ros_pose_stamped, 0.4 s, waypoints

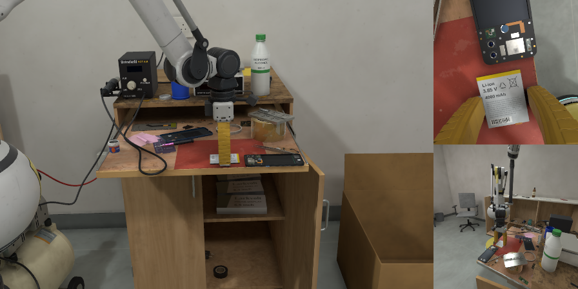R 629 -134 759, 1 0 -100, -71 -70 -1, 62. Camera -131 -864 1212, 66 66 -37, 70 -72 -3
pose: {position: {x: 0.6289, y: -0.1342, z: 0.7585}, orientation: {x: -0.923, y: 0.384, z: -0.005, w: 0.003}}
gripper: {position: 0.0619}

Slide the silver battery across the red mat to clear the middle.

pose: {position: {x: 0.6016, y: -0.1617, z: 0.7573}, orientation: {x: -0.923, y: 0.384, z: -0.002, w: 0.001}}
gripper: {position: 0.0615}
